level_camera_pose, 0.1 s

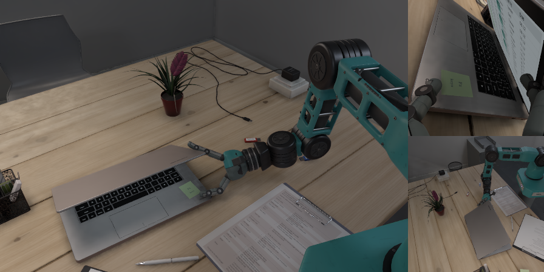R -8 622 611, -95 24 -19, -30 -67 68, 89, tips 0 -47 121, 19 82 112, 0 57 123, -19 82 112. Camera 676, 1 63 78, 100 -1 0
R498656403405524481470433568089t500500500i500500500m500500500r500500500

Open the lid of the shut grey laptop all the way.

R498656403405525481469429563106t500468489i500502498m500525486r500504496
